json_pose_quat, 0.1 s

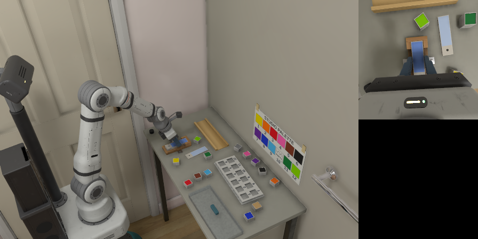R 536 107 835, 39 -4 -92, -9 -100 1, 32. Base. Camera -29 -1069 2022, 35 70 -63, 87 -50 -7
{"arm": {"position": [0.536, 0.107, 0.835], "rotation": [0.012, 0.978, -0.045, 0.202], "gripper": 0.032}, "base": [0.000, 0.000, 0.000]}

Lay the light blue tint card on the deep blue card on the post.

{"arm": {"gripper": 0.040}}
